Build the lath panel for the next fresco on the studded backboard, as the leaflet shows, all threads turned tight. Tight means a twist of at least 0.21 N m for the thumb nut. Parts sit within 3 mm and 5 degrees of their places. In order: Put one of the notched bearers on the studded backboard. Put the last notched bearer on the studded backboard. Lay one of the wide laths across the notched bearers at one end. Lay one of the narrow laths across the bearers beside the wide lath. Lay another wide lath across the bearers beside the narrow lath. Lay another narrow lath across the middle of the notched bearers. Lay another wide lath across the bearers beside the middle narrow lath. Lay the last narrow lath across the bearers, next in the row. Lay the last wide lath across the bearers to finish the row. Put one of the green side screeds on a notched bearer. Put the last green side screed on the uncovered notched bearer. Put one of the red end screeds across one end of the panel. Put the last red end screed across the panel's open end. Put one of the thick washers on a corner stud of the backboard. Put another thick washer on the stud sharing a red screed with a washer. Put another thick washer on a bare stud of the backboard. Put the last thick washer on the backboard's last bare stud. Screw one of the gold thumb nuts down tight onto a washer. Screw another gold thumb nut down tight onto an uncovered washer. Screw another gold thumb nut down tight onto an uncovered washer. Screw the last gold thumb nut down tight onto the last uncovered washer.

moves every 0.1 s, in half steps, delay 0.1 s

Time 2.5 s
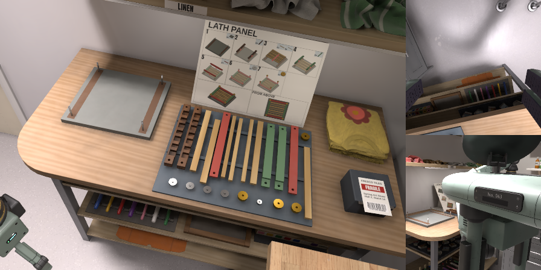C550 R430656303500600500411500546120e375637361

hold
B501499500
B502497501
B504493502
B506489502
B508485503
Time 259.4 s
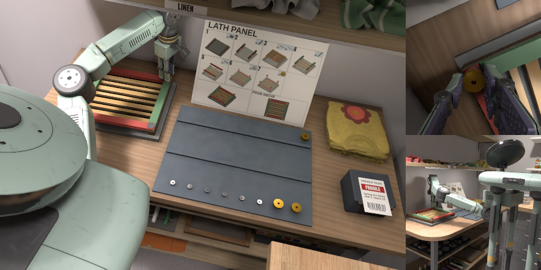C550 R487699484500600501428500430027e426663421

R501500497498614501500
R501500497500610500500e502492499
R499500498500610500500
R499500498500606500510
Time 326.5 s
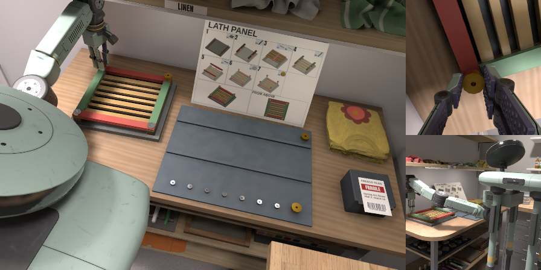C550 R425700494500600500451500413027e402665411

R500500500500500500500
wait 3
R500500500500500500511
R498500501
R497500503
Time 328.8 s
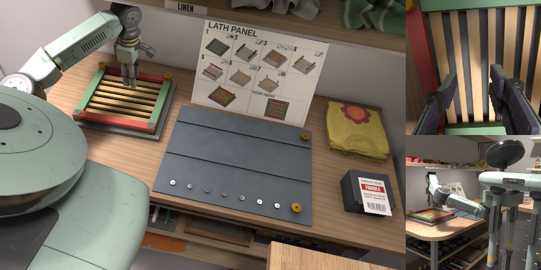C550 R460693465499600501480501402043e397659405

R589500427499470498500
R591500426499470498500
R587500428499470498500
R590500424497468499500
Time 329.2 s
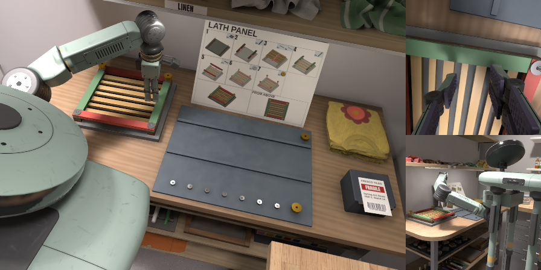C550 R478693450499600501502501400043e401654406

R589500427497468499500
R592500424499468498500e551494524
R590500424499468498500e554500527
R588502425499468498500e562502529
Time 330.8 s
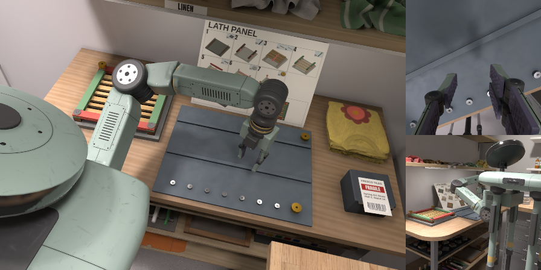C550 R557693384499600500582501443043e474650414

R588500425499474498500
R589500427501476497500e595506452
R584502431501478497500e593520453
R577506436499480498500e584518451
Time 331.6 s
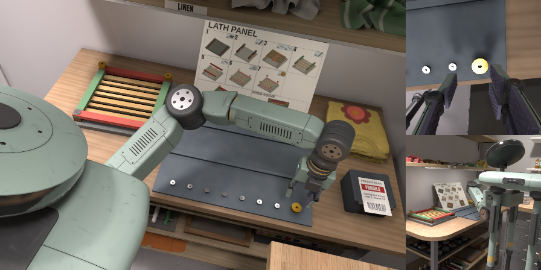C550 R587696359499600500595501469043e506653396

R507512495
R502504499
hold
hold
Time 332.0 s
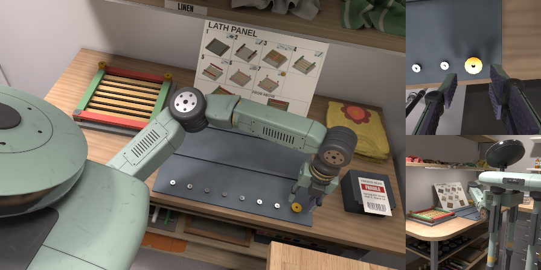C550 R588698358500600500596500471043e507654396

R501516502500500500496
R502532504
R500546506
R500548506500502500500
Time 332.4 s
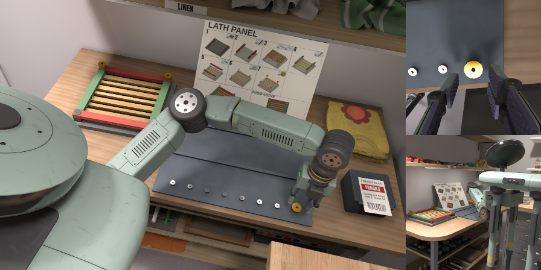C550 R588703359500600500596500471039e507656397

R502542504
R501530502
R500514500
hold
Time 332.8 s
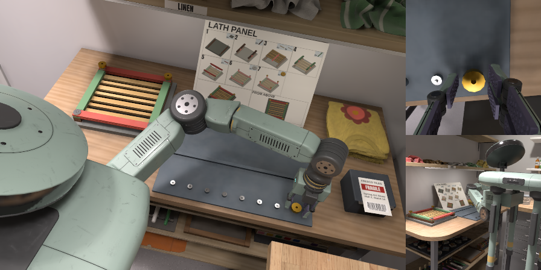C550 R588710360500600500595500470039e507659398

hold
R499500498500500500479
hold
hold
hold
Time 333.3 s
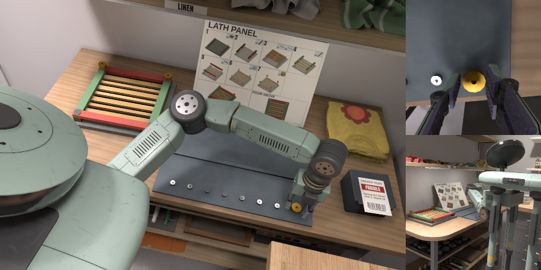C550 R588710360500600500595500470031e507659399

hold
hold
hold
hold
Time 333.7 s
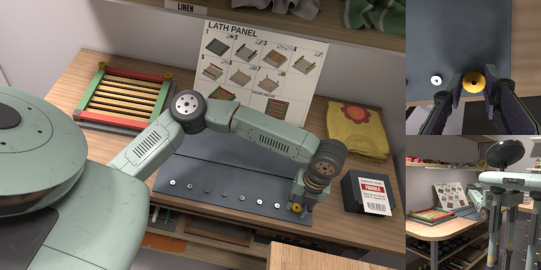C550 R588710360500600500595500470028e507659399

R500484500
R500466500
R494448502500494500500
R485438506500488500500
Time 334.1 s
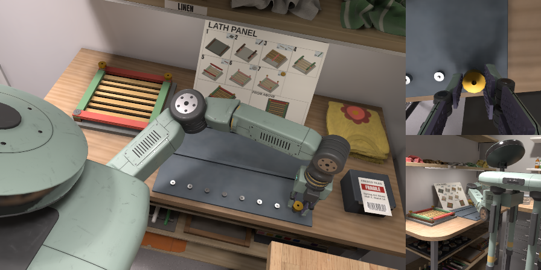C550 R587704360500600500596500471028e506656397

R460436519500480500500
R435444531500474500500
R413468542501470502500e422480547
R400488547499466503500e417508560
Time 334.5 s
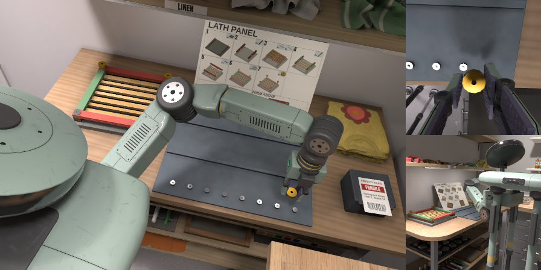C550 R575693366501600500599499489028e494649403

R399498548499462503500e410516560
R395500549499460503500e400504552
R396500547501460502500e393492539
R394500548501458502500e388492533
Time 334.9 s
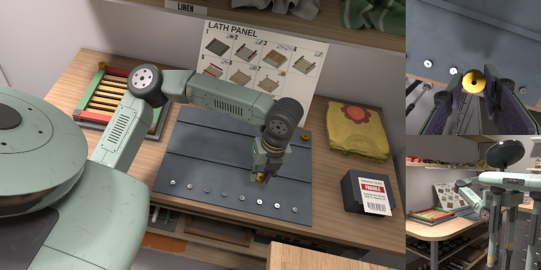C550 R556692374501600500599499513028e479651412

R397500549499458503500
R397502549499458503500
R395502549499456503500
R396500547499454503500e382504501
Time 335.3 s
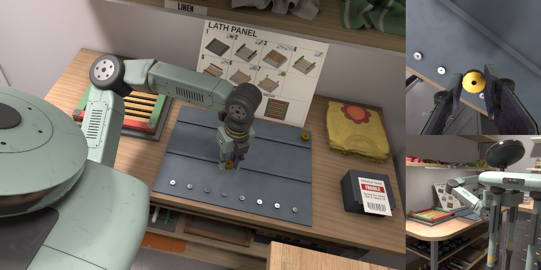C550 R534693385501600500590499543028e455649418

R396500547498454501500e380508493
R395500549500454500500e378508483
R397500549501456502500e383504472
R397500549499454503500e383496457
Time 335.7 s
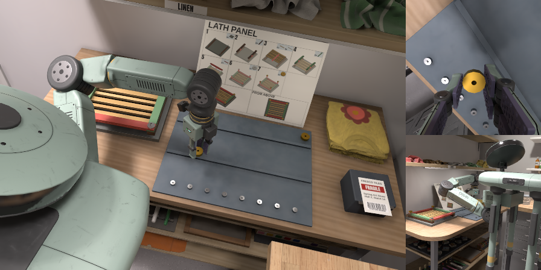C550 R512692395501600500571499570028e428650416

R397500549499454503500e387500451
R396500547501454502500e395512450
R394502548501454502500
R397502549500456500500
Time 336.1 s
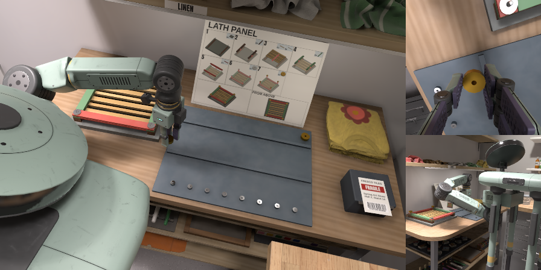C550 R490693405500600500543500590028e404652406

R399500548500456500500e415506429
R397498549501456502500e424502425
R397498549499458503500e434490417
R397500549500460500500e445484412
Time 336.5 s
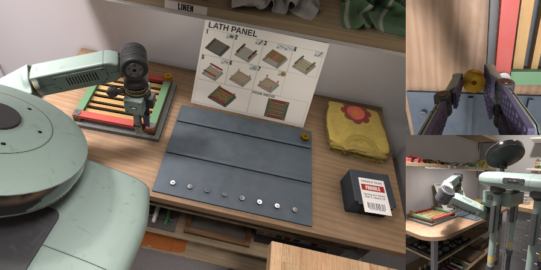C550 R468692415500600500512500599028e385654392

R398500546501462502500
R398500546501462502500
R399500548501464502500
R399500548501466502500
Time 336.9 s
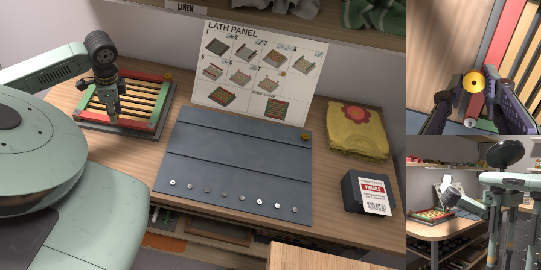C550 R446693425500600500484500599028e375653376

R404500546501470502500e478514468
R413502542501474502500
R429504533500482500500
R444506527501490502500
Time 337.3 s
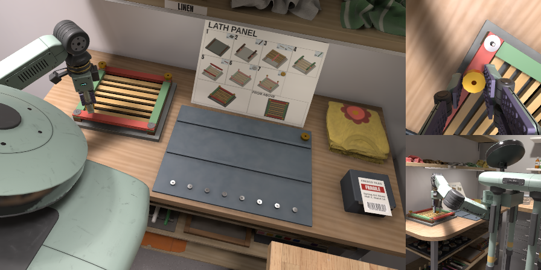C550 R426693434500600500463500593028e370656368

R464510519
R480512510
R493508503
R498502501
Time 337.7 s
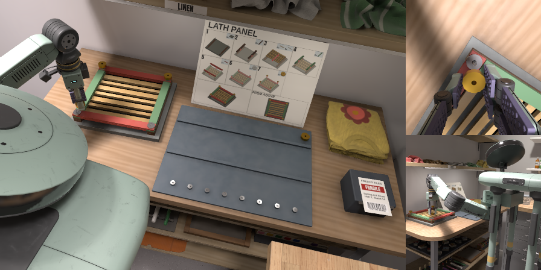C550 R419695437500600500461500592028e369658366

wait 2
R498500501
R495502498
R490502496e497496486
R490502496e497490482
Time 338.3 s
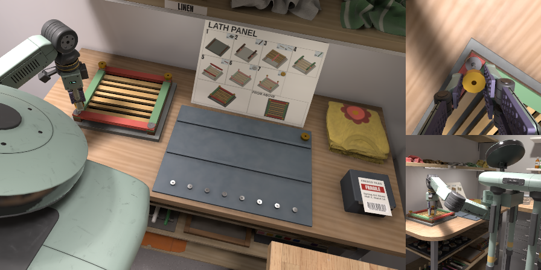C550 R418695437499600500461500592028e368658366

R490502496e499488483
R490504496e498490484
R491504495e498492486
R497506497
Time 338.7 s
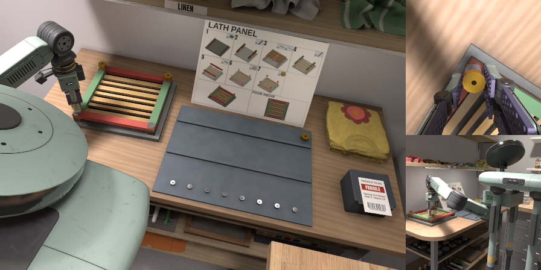C550 R415696436500600500461500592028e368655362

R499510498
R500512500
R500512500
R500510500
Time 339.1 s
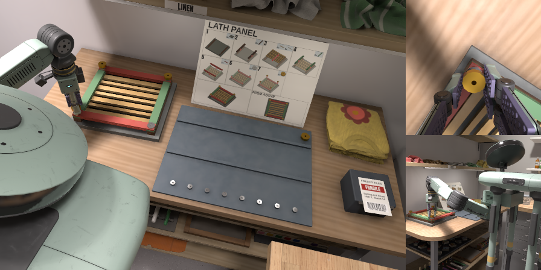C550 R415698436499600500461500592028e368656362

R500508500
R500500500
hold
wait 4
R500500500499508498500
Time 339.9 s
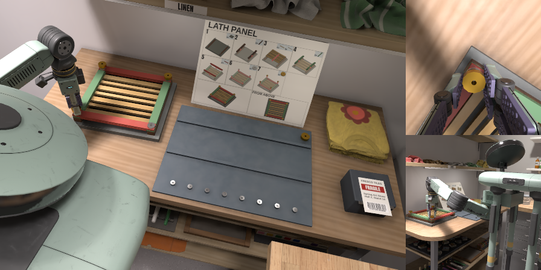C550 R415699436499600500461500592028e368656362

R500500500499546498500
R500500500499586498500
R500500500500606500500e497516508
R501500502500610500500
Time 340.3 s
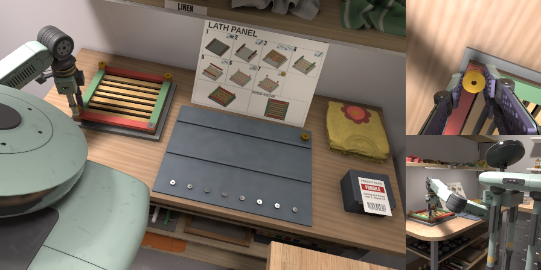C550 R415699436500600500502500600028e366661363

R501500502500612500500e500498500
R501500502499610498500e500500500
R501500502500610500500e501496497
R503500501500612500500e500498500
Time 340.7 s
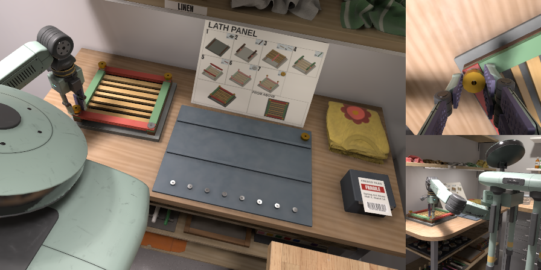C550 R415699436500600500567500574028e366661363

R503498501500612500500e501494497
R503498501500612500500e500500500
R503498501500612500500e500498500
R503498501500612500500e499502503
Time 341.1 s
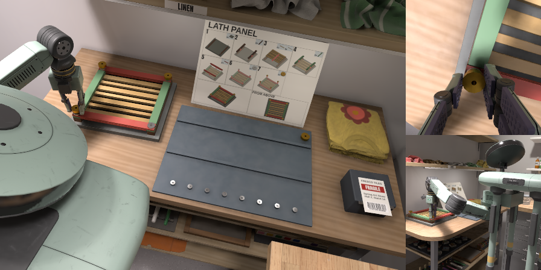C550 R415699436500600500600500501028e366661363

R502498499500610500500e500500500
R502498499499610498500e500502500
R502498499499612498500e502496499
R504498498500612500500e501492497
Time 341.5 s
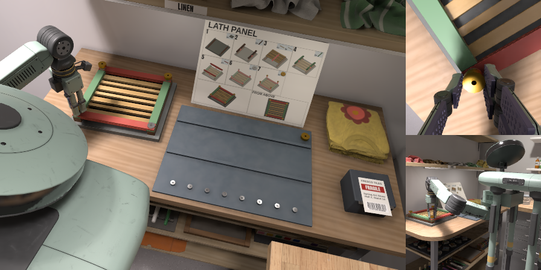C550 R415699436500600500569500427028e366661363

R502498499500612500500e500498500
R502498499500612500500e500500500
R502498499500610500500e500502500
R501498497500614500500e502496499
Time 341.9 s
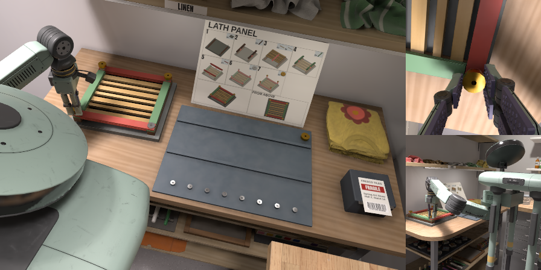C550 R415699436500600500484500401028e366661363

R501498497500612500500e500500500
R501498497500612500500e500500500
R501498497500612500500e501500502
R501498497500614500500e500500500
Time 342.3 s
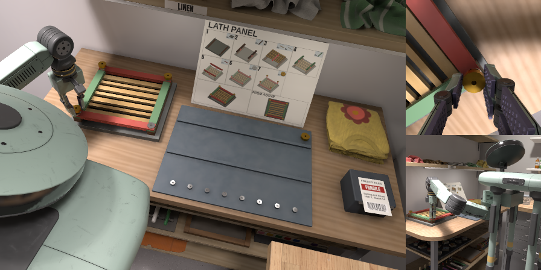C550 R415699436500600500423500436028e366661363

R499498498500614500500e501502502
R499498498500606500510
R500498500500566500500
R500498500500524500500
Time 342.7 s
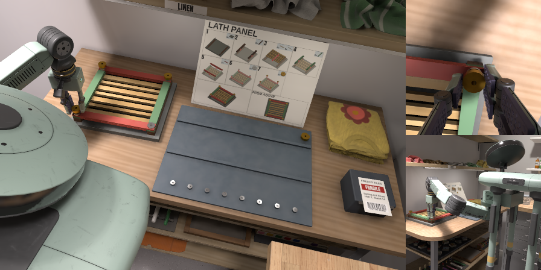C550 R415699436500600500401500512028e366663364

hold
R500502500498492501500
R500502500500452500500
R500500500500412500500e508460482
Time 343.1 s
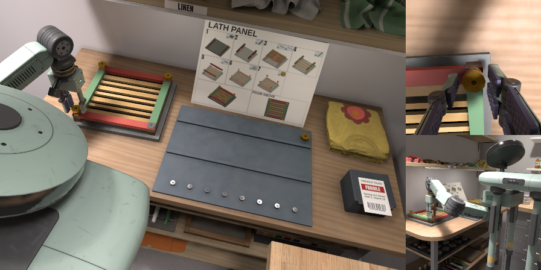C550 R415699436500600500402500521038e366664365

R499498498500392500500
R500500500500386500500
R500500500500388500500e505482491
R500500500500386500500e503492497
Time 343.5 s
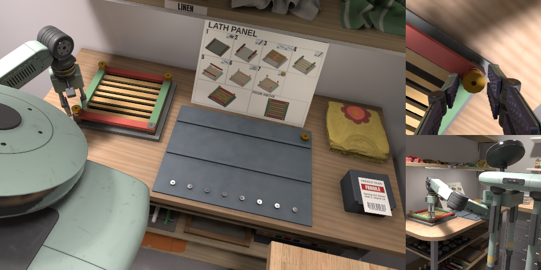C550 R415699436500600500419500442038e368655361

R500500500500388500500e498504501
R500500500500386500500e501496497
R500500500500386500500e499498498
R500500500500388500500e498504501
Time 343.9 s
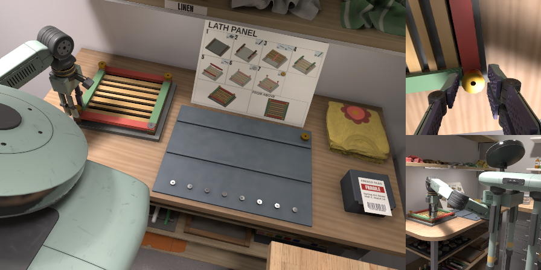C550 R415699436500600500478500402038e368654361

R500500500500386500500e500500500
R500500500500386500500e499506503
R500498500500388500500e501496497
R500500500500386500500e500500500
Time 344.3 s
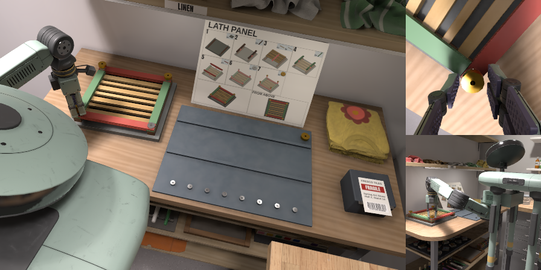C550 R415699436500600500565500424038e368654361

R500500500501388502500e500498500
R501500502500386500500e498502501
R500500500500388500500e498504501
R500500500500388500500e499500498
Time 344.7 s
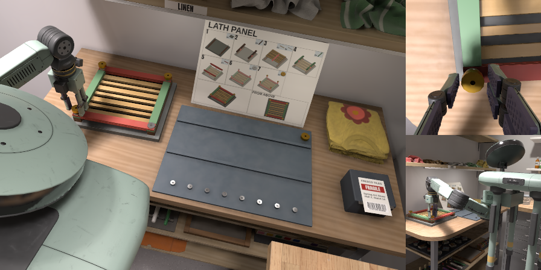C550 R415699436500600500600500498038e368655361

R500500500500388500500e502498499
R500500500500386500500e503494497
R500500500500386500500e498504501
R500500500500388500500e498502501
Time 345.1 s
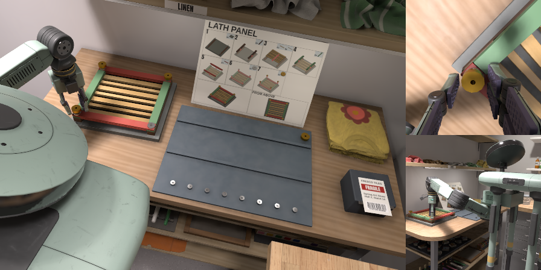C550 R415699436500600500576500565038e368654360

R500500500500388500500e499504503
R500500500500386500500e501496497
R500500500500388500500e502496499
R500500500500396500500e500500500
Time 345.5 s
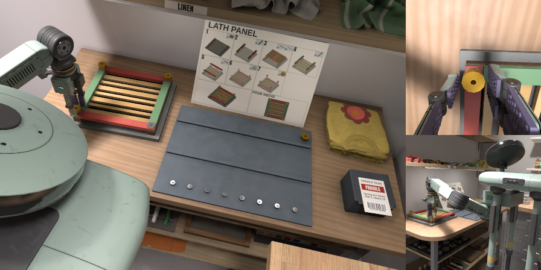C550 R415699436500600500503500600038e368654360

R500500500500434500500
hold
hold
hold
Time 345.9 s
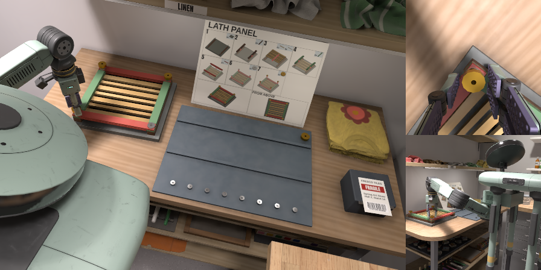C550 R415699436500600500454500589038e368654360

R500500500500500500480
hold
hold
R500502500
